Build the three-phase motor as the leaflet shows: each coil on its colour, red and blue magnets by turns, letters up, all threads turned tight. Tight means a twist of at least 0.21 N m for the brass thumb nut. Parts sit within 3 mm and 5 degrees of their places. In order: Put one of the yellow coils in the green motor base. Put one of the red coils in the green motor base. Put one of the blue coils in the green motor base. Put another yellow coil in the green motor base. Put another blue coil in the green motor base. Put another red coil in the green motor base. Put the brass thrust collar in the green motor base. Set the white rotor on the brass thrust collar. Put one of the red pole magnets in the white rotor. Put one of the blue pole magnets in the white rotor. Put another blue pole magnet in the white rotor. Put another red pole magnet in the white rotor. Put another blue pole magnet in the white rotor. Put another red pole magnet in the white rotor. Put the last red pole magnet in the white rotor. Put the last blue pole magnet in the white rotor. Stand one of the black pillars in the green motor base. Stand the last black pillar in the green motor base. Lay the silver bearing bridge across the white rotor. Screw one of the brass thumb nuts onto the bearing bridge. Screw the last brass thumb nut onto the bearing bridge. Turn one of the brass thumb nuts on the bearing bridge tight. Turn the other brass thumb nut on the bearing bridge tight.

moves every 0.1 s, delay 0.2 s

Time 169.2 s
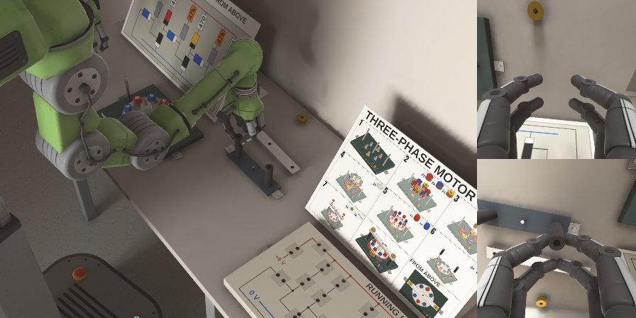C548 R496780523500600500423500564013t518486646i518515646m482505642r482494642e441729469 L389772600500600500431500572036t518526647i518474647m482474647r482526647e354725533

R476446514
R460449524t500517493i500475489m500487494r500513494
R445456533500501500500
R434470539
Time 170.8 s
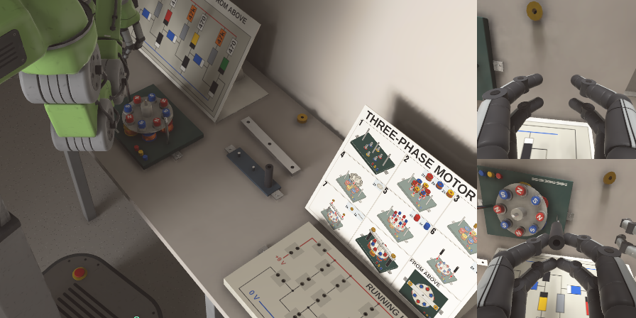C548 R420750570501600500426501568014t518486647i518515646m482506644r482493643e420715498 L389772600500600500431500572036t518526647i518474647m482474647r482526647e354725533

Rm500498499r500502499
Ri500488496
hold
Rt500509496i500487495m500497499r500503499
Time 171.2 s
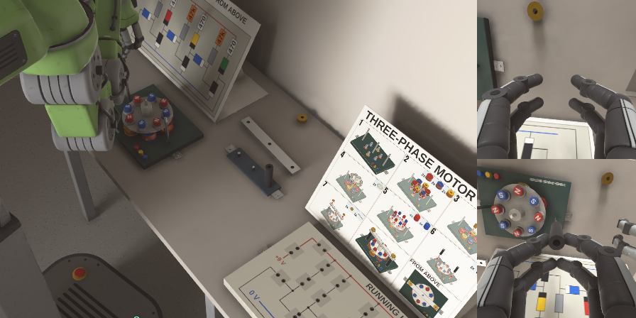C548 R420750570501600500426500568014t518486647i518516647m482507643r482493643e419715498 L389772600500600500431500572036t518526647i518474647m482474647r482526647e354725533

R501499498
R501499497
hold
Rt500510496i500486494m500496498r500504498
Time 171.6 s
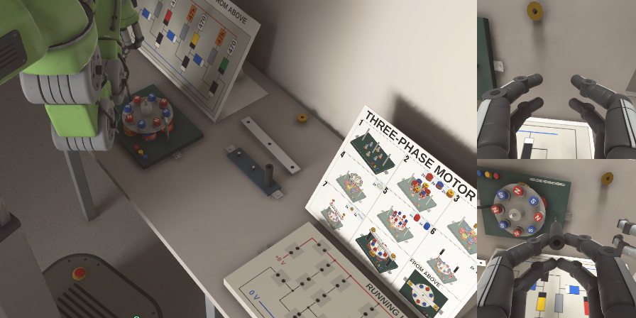C548 R420750570501600500426500568014t518486647i518516647m482506643r482493643e419716498 L389772600500600500431500572036t518526647i518474647m482474647r482526647e354725533

hold
R500501499i500485494
R501508500501500501500m500495498r500505498
R502515500501500502500t500511496e503510498
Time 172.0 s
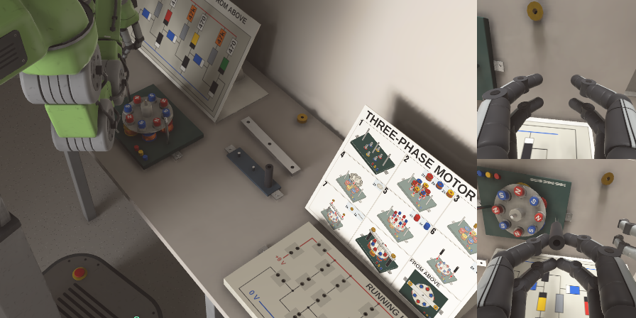C548 R420750570501600500426500568014t518486647i518515646m482506643r482493643e419716498 L389772600500600500431500572036t518526647i518474647m482474647r482526647e354725533

R502513499e502506497
R501508499e501503498
R500504499t500510496e500502500 L500499499
R499505498e500502498
